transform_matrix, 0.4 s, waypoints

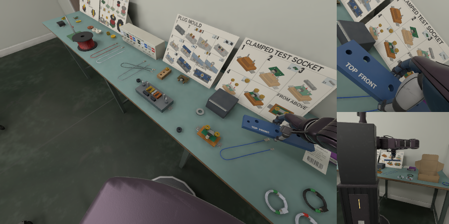R 446 -251 182, 0 0 -100, 100 0 0, 48, tips 13 9 105, 20 70 106, 6 70 106, -8 35 47, -18 35 43. Base. Camera 116 24 601, 50 22 -83, 40 -92 0
matrix: 0.002 1.000 0.000 0.446 1.000 -0.002 -0.004 -0.251 -0.004 0.000 -1.000 0.182; gripper: 0.048; thumb: 0.013 0.009 0.105; index: 0.020 0.070 0.106; middle: 0.006 0.070 0.106; ring: -0.008 0.035 0.047; little: -0.018 0.035 0.043
base: 0.000 0.000 0.000

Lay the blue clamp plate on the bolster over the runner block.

matrix: 0.002 1.000 0.000 0.446 1.000 -0.002 -0.004 -0.251 -0.004 0.000 -1.000 0.185; gripper: 0.033; thumb: 0.015 0.042 0.097; index: 0.019 0.053 0.103; middle: 0.004 0.052 0.101; ring: -0.008 0.036 0.047; little: -0.018 0.034 0.044
base: 0.021 0.129 -0.065
